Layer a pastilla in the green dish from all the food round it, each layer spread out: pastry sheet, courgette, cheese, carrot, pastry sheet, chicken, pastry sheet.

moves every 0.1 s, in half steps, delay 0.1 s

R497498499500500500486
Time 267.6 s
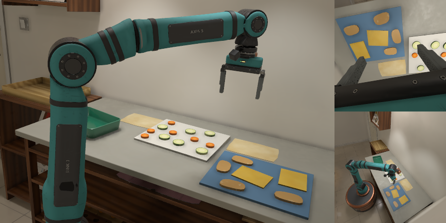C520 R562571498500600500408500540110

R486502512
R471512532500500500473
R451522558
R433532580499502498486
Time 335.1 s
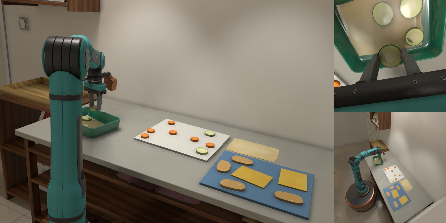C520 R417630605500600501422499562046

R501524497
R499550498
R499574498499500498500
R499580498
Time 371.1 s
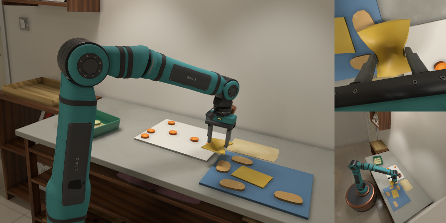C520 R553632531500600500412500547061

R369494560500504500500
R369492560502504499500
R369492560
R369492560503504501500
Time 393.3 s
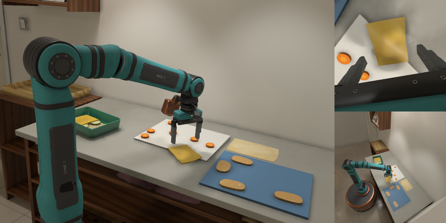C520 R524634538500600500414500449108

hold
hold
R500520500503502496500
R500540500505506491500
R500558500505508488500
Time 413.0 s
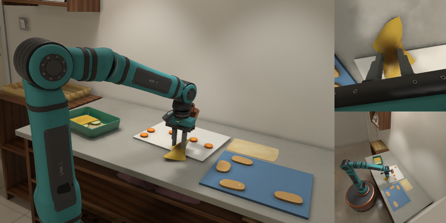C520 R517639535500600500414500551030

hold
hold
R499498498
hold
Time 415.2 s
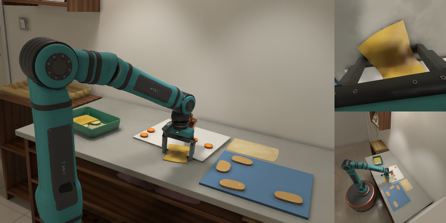C520 R517651534500600500413500549092

R500498504
hold
hold
R499498498500500500490
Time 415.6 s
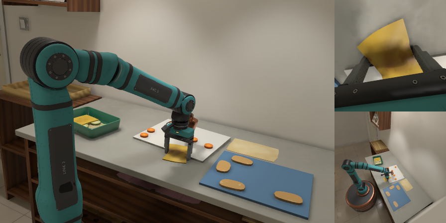C520 R517651535500600500414500550092

R499498498500500500490
R499498498500500500490
R499498498500500500490
R497498499500500500494
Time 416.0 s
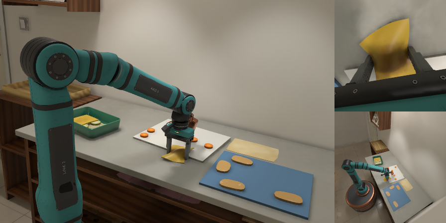C520 R517651535500600500414500550072

hold
hold
hold
R499498498500500500490
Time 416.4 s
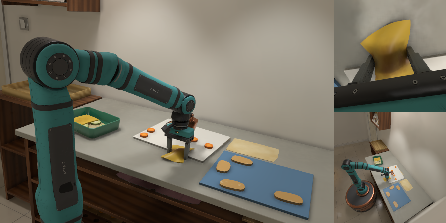C520 R517651535500600500414500550066

R499498498500500500490
R499498498499500498490
R500498500499500498490
R500498500500500500495
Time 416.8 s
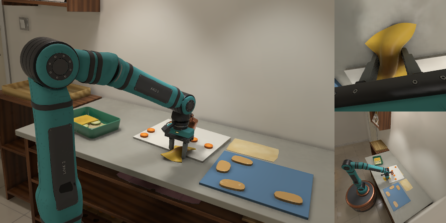C520 R517651535500600500414500550047

hold
hold
hold
R497498499500500500490
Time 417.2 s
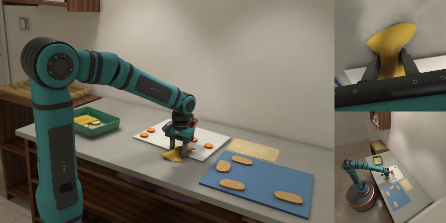C520 R517651535500600500414500550042

R497498499500500500490
R497498499500500500490
R499498498499502498490
R499498498499502498493
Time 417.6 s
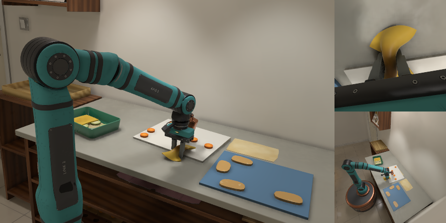C520 R517651535500600500414500550023

hold
hold
hold
R499488498
R499478498
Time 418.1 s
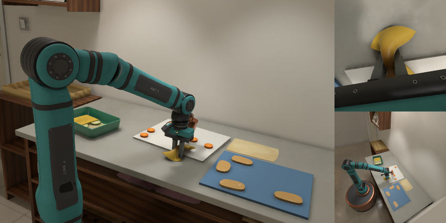C520 R517651535500600500414500551016

R499456498
R497440499
R498428501503500501500
R500426500
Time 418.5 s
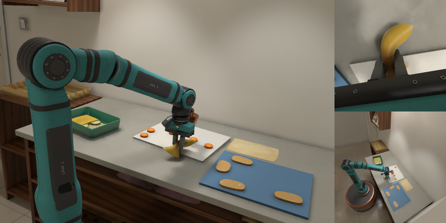C520 R517643535500600500414500551016

R500430500
R499436498
R499456498
hold
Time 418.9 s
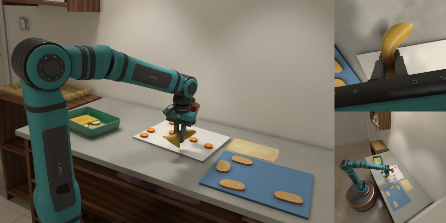C520 R517633535500600501414499551016

R499492498
hold
hold
R490482503
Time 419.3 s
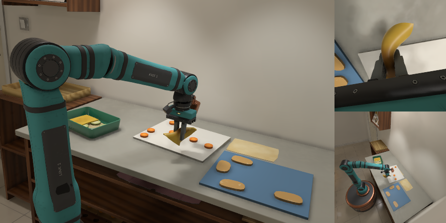C520 R517631535500600501414499551016

R480470510
R455462522500504500500
R428468535500508500500
R401478549500512500500
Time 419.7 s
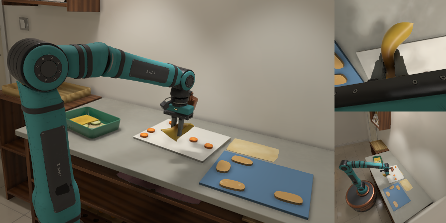C520 R511627538500600501415500553016

R383486558500514500500
R375492562500514500500
R372496566500514500500
R372498566501514502500
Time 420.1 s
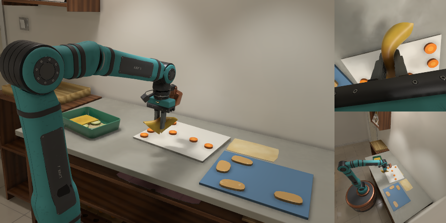C520 R494625548501600500419501558016

R372498566501514502500
R371498564501514502500
R372498566501514502500
R372498566501514502500
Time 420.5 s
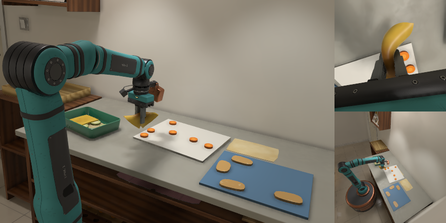C520 R473625559501600500424501565016

R370498567501514502500
R370500567501514502500
R372498566501514502500
R372498566501514502500
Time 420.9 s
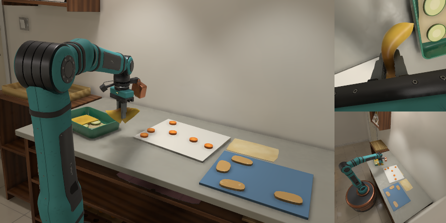C520 R451625571501600500430501571016

R374498565501514502503
R378498560501514502500
R389498555501514502500
R409498545501514502497
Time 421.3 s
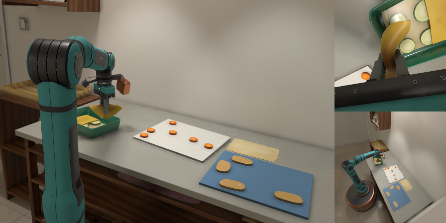C520 R428625583501600500436501577019

R430498535501512502500
R459498520
R482498509501504502500
hold
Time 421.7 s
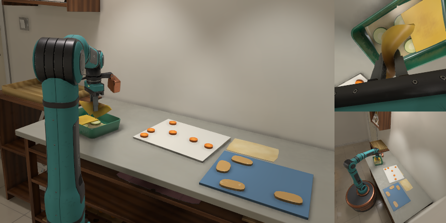C520 R419625588501600500440501580017

hold
hold
hold
hold
hold
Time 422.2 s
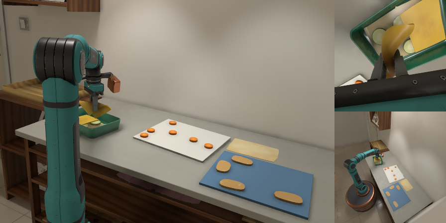C520 R419625588500600500441500581017

hold
R503496496
hold
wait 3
R502522499
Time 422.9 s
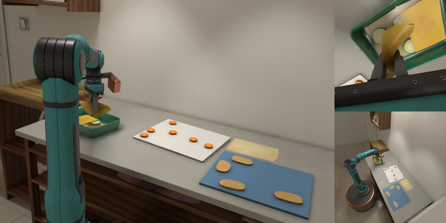C520 R420625588500600500441500581017

R502546499500502500500
R502570499
R502576499
R502566499
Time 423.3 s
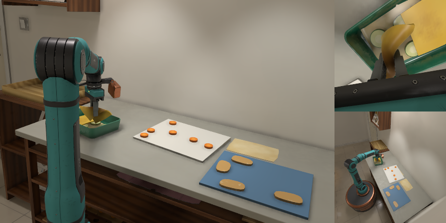C520 R420634588500600500442501581017

R502552499501502502523
R500534500
R499524498501500502539
R499510498
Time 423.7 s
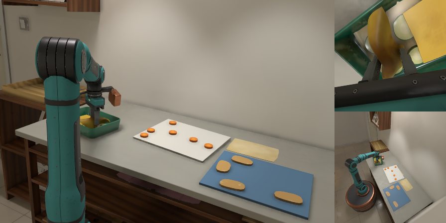C520 R420643588500600500442500582061

R501498497500500500519
R502482499
R502472499
R501474497
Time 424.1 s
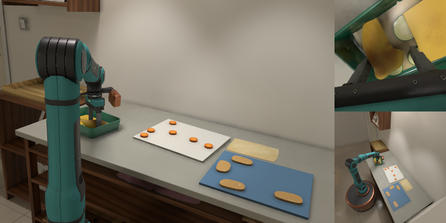C520 R420642588500600500442500582080

R501484497
hold
hold
hold
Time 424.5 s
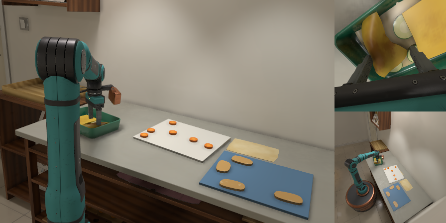C520 R420640588500600500442500582080

hold
R501484497502488499503
R505468491502478499505
R517452476502468499500
R531446458500466500500
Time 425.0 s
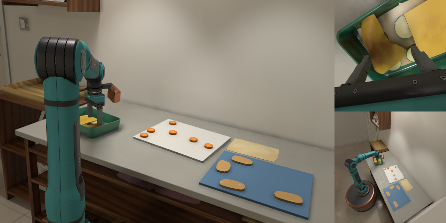C520 R421636587500600500434500575085

R537452453500466500500
R535466454500468500500
R525480470500478500500
hold
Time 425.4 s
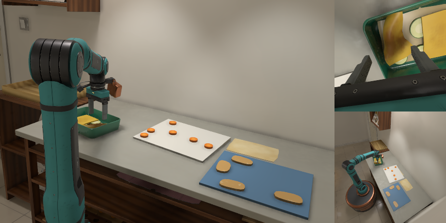C520 R426630581500600500422500563085

R504496494
hold
hold
hold
R500498500502486499491
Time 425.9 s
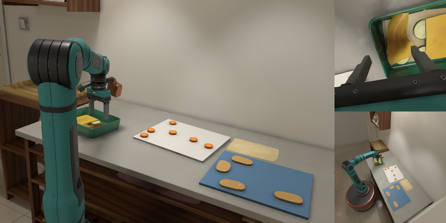C520 R427630579500600500420500561085

R501498502502470499482
R503498505500458500500
R503500510500456500491
R504500512500456500500
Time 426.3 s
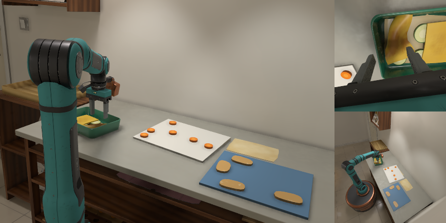C520 R427630581500600500410500543058

R502500513500456500490
R502500513500456500500
R503500514500456500491
R503500514500456500500
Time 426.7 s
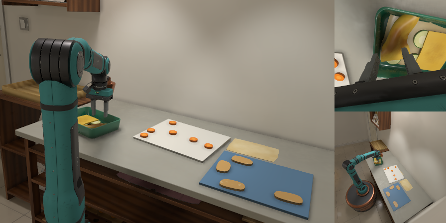C520 R427630583500600500402500522039

R503500514500456500491
R502500513500456500500
R504500512500456500500
R504500512500456500500
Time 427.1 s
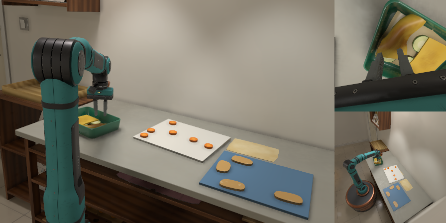C520 R428630585500600500400500495030

R503500514500456500500
R503500514500456500500
R503500514500456500500
R502500513502454499500
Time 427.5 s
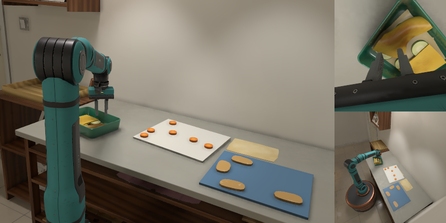C520 R428631588500600500405500469030

R502500513502454499500
R502500513500456500500
R504500513500456500500
R504500513500456500500
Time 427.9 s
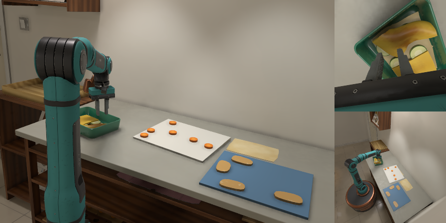C520 R428631591501600500416501445030

R504500512500456500500
R502500513500456500500
R502500513500456500500
R503498510500456500500
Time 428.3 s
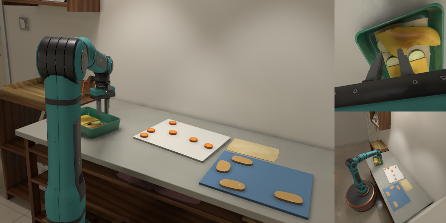C520 R429632593501600500434501425030

R503498505500458500500
R501498502500470500500
hold
hold
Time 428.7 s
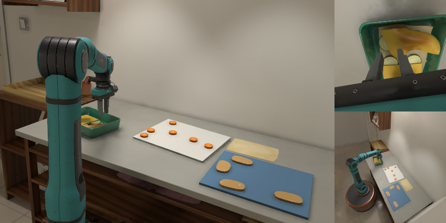C520 R429632594501600500453501412030

hold
hold
R488500481500504500497
R474502461500506500495
R457504436500508500500
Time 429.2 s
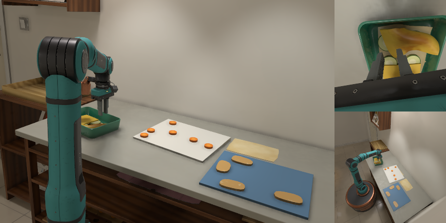C520 R428632593501600500452500412025

R448510423501508502497
R450524426501510502500
R459538440501510502500
R475544463498510501500
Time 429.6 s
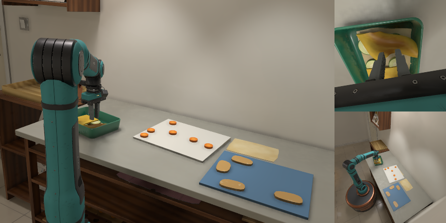C520 R419636581500600501447501415022

R488542481498508501500
R496532493
R496526497
R496516504
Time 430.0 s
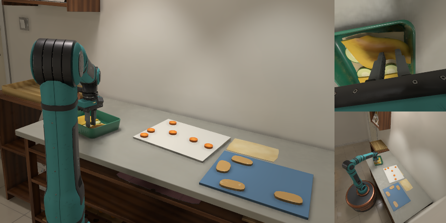C520 R417642579500600500444500417022

R494508510
R490502516
R489498519
R490498521
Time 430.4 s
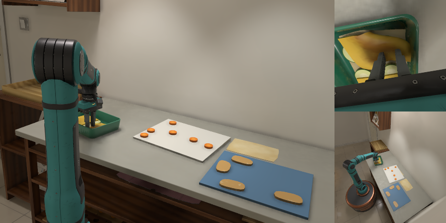C520 R416644581500600500444500417022

R492498520
hold
R496498506
hold
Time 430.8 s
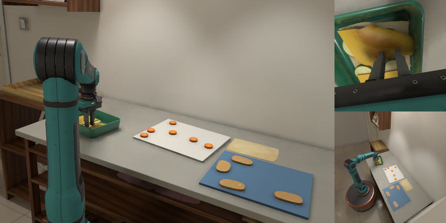C520 R415644584500600500444500417022

hold
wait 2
R501494497
R501492497
R501490497
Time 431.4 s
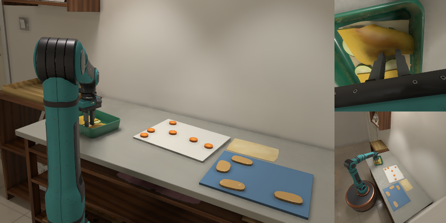C520 R415643584500600500444500417022

R502488499
R502486499500504500500
R501484497499516498500
R503484496497530495503
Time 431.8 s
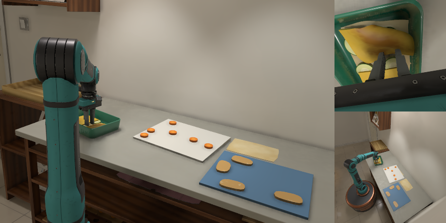C520 R415642584500600500443500418022

R503484496498538492500
R504484498498542492500
R504484498498544492500
R502484499498544492500
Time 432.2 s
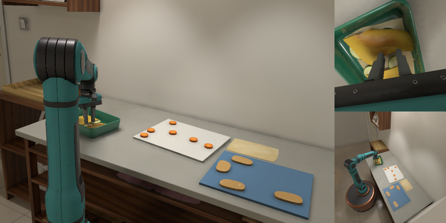C520 R415639584504600498424502435025

R502484499500544491500
R502484499500544491503
R503484501500544491500
R504486503500544491500
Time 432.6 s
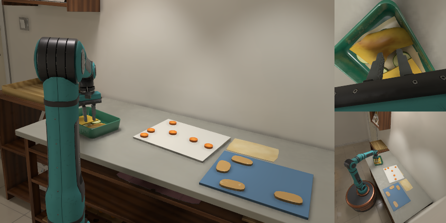C520 R415637584509600496410506457028

R506486504501544488500
R504486504501544488500
R505488506504544489500
R505488506504544489500
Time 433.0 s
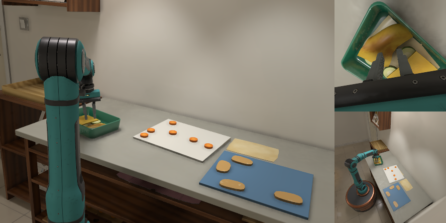C520 R416635585513599493402512482028

R505488506504542489500
R505488506504542489500
R506490508504542489500
R504492509504544489500
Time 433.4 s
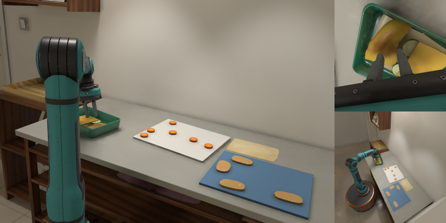C520 R417634587517598491402518505028

R504492509505544487500
R505492506505542487500
R504492504506542486500
R504494503505540488500
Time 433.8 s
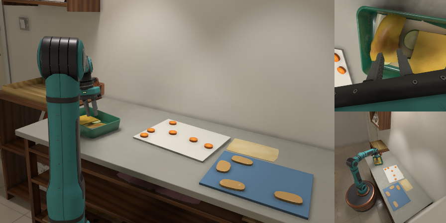C520 R418633588522597489408524530028

R503496501505528491500
hold
hold
hold
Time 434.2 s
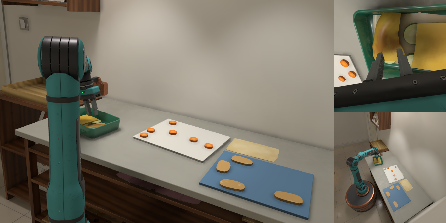C520 R418632589525596488415528544028

hold
R497500481504512504521
R492504462507526510540
R488510435511536513540
R485516420511538513500
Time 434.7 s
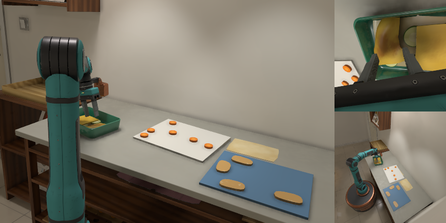C520 R417633585521597488418524552062

R486528436509538513500
R489536461506536513500
R495546485504526509500
R497550495
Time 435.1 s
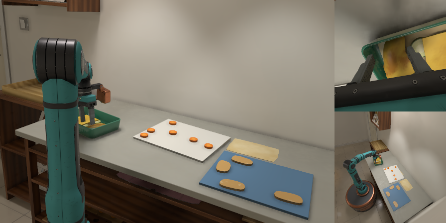C520 R415638576511599490430515570069

R498546496
R499538498500500500483
R496526502500500500500
R494514505500500500479
